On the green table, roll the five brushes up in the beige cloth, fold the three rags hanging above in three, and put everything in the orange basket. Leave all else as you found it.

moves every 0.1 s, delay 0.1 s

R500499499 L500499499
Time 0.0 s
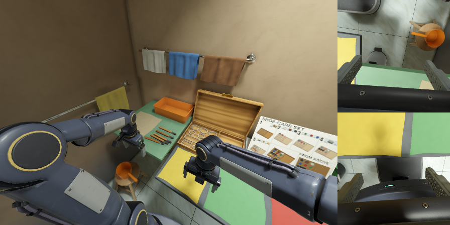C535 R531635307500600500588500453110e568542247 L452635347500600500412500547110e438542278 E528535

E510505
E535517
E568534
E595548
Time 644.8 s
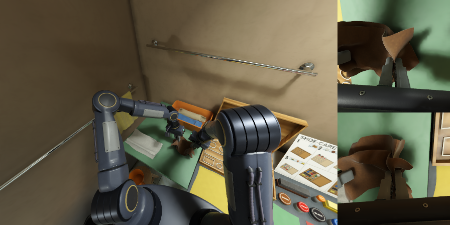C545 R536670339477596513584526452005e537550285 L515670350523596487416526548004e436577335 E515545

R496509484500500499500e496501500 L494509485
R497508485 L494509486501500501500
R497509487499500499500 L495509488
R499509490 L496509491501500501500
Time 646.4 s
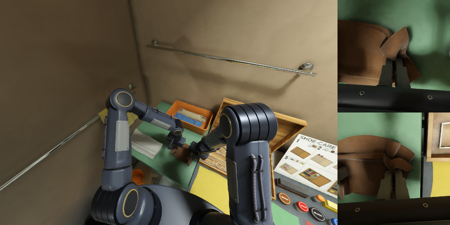C545 R536684331477596513584527452005e544555293 L511685345502600500414502551004e450575337 E515545

hold
hold
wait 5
R501500500 L496505500
R501497500 L497503499
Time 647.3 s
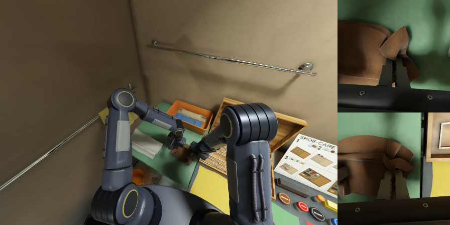C545 R536684331476596513584527452005e544555294 L511684346501600500414501550004e452575337 E515545

R501496500 L498501498
R501497499 L498500498500500501510
L497501499500500501505
R501498498 L497502500500500501512
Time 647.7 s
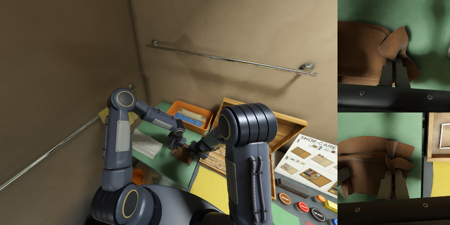C545 R535682331477597513584526452005e542554291 L511684345500600500413500550004e452574336 E515545

L496503500
L497502501500500500512
L496502501
L495502502500500500510
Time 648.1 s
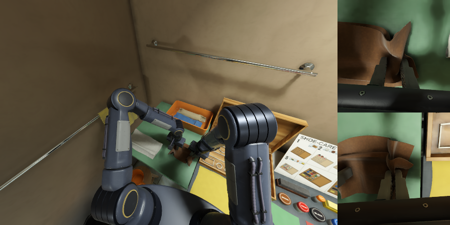C545 R536682330478597513584526452005e542554291 L509685345499600500414499550026e451575336 E515545

L494502502
L495502502500500500508
L494502502
L494502502501500500508
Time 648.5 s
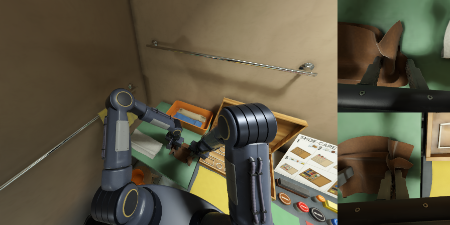C545 R536682330478597513584526452005e542554291 L507686346500600500413500550044e450575336 E515545

L494502502
L496502501500500500497
hold
hold
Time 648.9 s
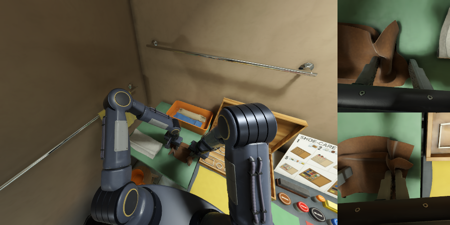C545 R536682331478597513584526452005e542554291 L506686347501600500413501550052e448575336 E515545

L499502500501500501509
hold
hold
hold
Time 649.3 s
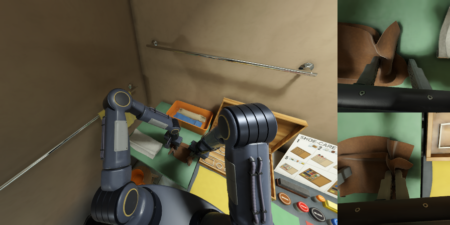C545 R536682331478597513584526452005e542554291 L506686348501600500414501550051e448575336 E515545

hold
hold
L498493499500501501500
L498484499501503501500e493494495
L499479499501504501500
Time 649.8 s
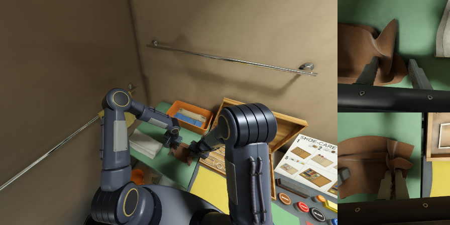C545 R536682331478597513584526452005e542554291 L505684348500600500414501551052e447574335 E515545

L499479500500504501503
L499484500500504500500
L499488500500505500500
R500500499 L499493499500510500500
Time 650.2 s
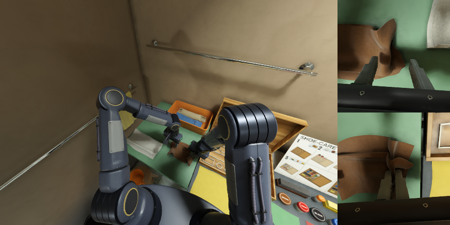C545 R536682330478597513584526452005e541554291 L505676348500600500417500556054e444571333 E515545

L499497499500515500500
L498499499500517500500
L498499499500518500500
L498499500500518500500
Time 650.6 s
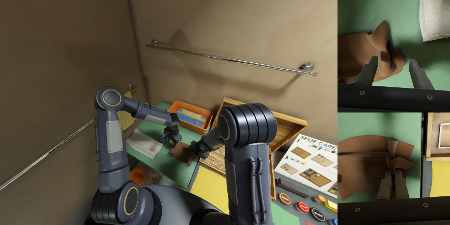C545 R536682330478597513584526452005e542554291 L504675348500600500431500573054e442571332 E515545

L498499500500518500500
L498498500500518500500
L498499499500519500500e494506503
L498499499501518500500
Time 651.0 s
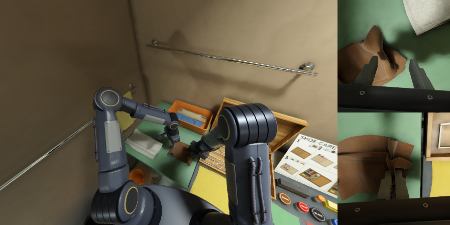C545 R536682330478597513584526452005e542554291 L503675348500600500454500589054e440572333 E515545

L498499499501518500500
L498499499500518500500
L498499499500518500500
L498499500500518500500
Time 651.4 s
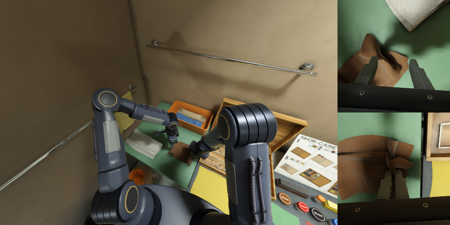C545 R536682330478597513584526452005e542554291 L502675348500600500479500598054e438573333 E515545

L498499499500518501500
L498499499500518501500e495507503
L498499499500518500500
L498500499500518500500
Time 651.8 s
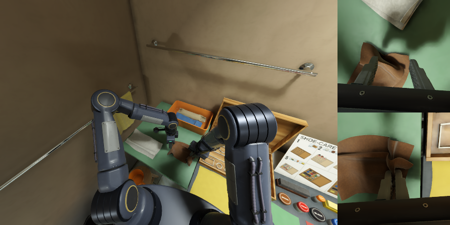C545 R536682330478597513584526452005e542554291 L501674348500600500506500600054e436575334 E515545

L498499499500518500500
L499499499500518500500
L499499499500518500500
L500500499500518500500
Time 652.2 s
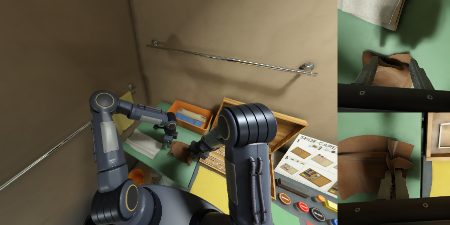C545 R536682330478597513584526452005e542554291 L500674348500600500532500595054e434576334 E515545

L500501498500517500500
L501504497500511500500
L502508497
L504513497e504510507
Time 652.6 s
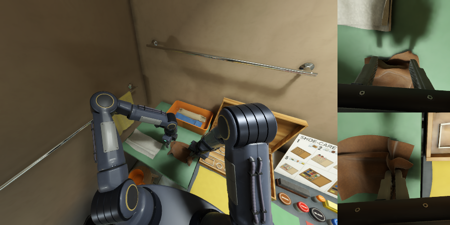C545 R536682330478597513584526452005e542554291 L500676348500600500550500587054e434578335 E515545

L505515496e506512508
L506513495e507510507
L506511495
L507509495
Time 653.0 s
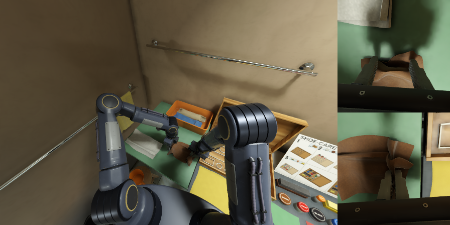C545 R536682330478597513584526452005e542554291 L503682346500600500550500587054e436582337 E515545

L507508495
L506507496
L504506497
L502505498
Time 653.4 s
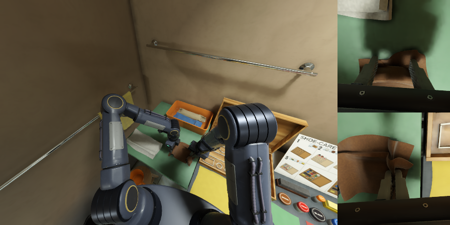C545 R536682330478597513584526452004e542554291 L505685345500600500550500587054e439584339 E515545

L501504498
L501504498
hold
hold
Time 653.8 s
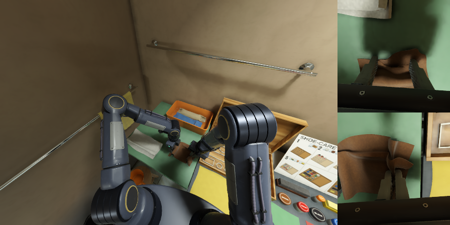C545 R536682331478597513584526452004e542554291 L506686345500600500550500587054e440585340 E515545

L498504500
L495504502
L492504503
L490504504
L490504504
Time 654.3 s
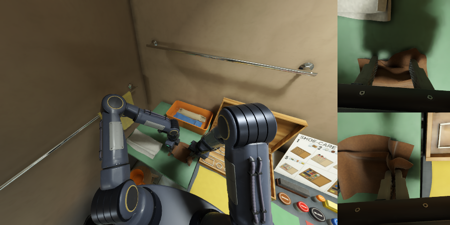C545 R536682331478597513584526452005e541554291 L504686346500600500550500587054e438585340 E515545

L491504504
L491503504
L490503504
L490503504
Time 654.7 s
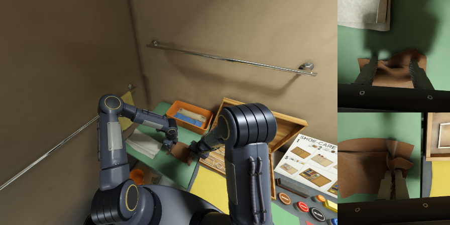C545 R536682331478597513584526452005e542554291 L501686348501600500550500587054e436584339 E515545

L490503503
L491503503
L491503503
hold
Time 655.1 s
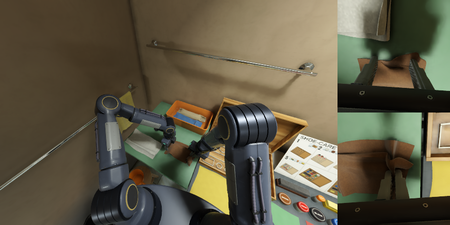C545 R536682331478597513584526452005e542554291 L498686349500600500550500587054e434584338 E515545

L496503501
hold
hold
hold
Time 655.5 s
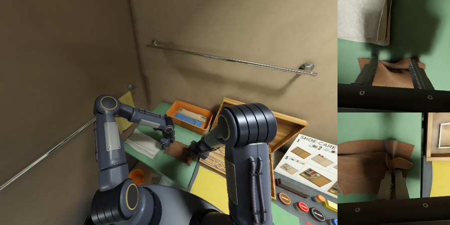C545 R536682331478597513584526452005e542554291 L497686350500600499550501587055e433584338 E515545

hold
R498500500497500496500 L497503501501500500503
R497501501495500492500 L495503502501501500505
R495501502494500489500 L494502502
R496502502495501490500 L494502502502500501507
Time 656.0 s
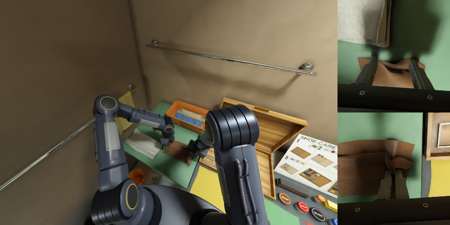C545 R535682331485599508586517451005e534555291 L496686350500600499550501587054e432584338 E515545

R496502502496500492500 L495502502e496504501
R496503501497500495500 L495502502e495504501
R495506501498500496500 L494503502e496501499
R495507501498500497500 L494503502501500500504
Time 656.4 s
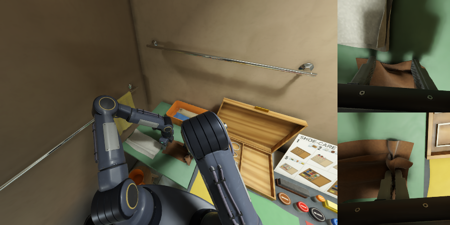C545 R533683332495600503587505450005e519560289 L495686351500600500550500587061e431585338 E515545

R496509501498500497500 L494502502
R496511501498500497500 L494502503
R497510500
L497502501
